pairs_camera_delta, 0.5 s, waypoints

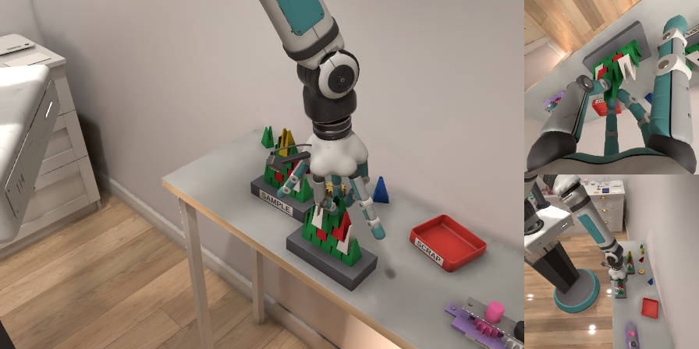R 133 49 797, 16 79 60, 64 -54 54, 14, tips 0 -15 147, 100 -33 140, 9 12 147, -9 12 146, -97 -32 142. Base. Camera 652, -2 -82 -58

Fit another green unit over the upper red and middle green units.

position x=+0 y=+0 z=+0 grip=+3 thumb thumb_x=+0 thumb_y=-1 thumb_z=+0 index index_x=+0 index_y=+0 index_z=+0 middle middle_x=+1 middle_y=+2 middle_z=+0 ring ring_x=-1 ring_y=+2 ring_z=+0 little little_x=-1 little_y=+0 little_z=+0 | base forward=+0 left=+0 turn_left=+0.0
